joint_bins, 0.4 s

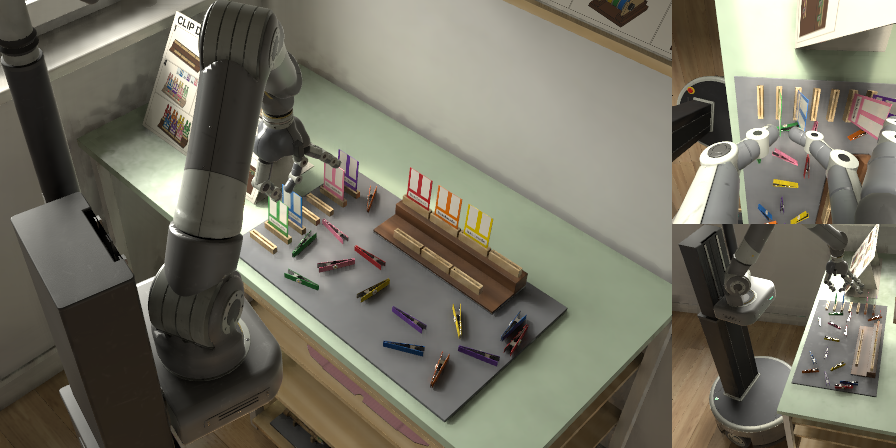R joints -34 27 15 111 -23 49 30, 407 363 145, 1 0 -100, 98 20 1, 12, tips 0 -19 176, 30 125 157, 0 16 178, -30 124 157. Torso joints 731. Base. Camera -231 -852 1361, 38 61 -69, 84 -54 0

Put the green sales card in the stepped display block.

123 129 128 128 127 127 135 21 128 128 128 128 128 128 128 128 128 128 128 128 128 128 128 128
